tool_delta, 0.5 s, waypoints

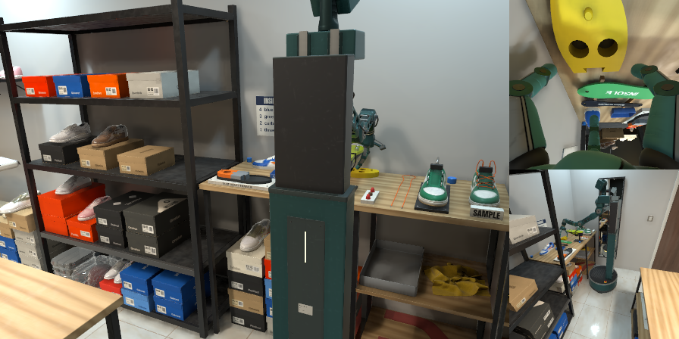R 467 486 1837, -39 91 15, -76 -23 -60, 124, tips 0 -70 153, 61 35 152, -61 35 153. Base. Camera 559, -1 27 96, 100 3 0

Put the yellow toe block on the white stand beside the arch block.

R523486491502501496501t500500500i499500500m500500500 B500500500
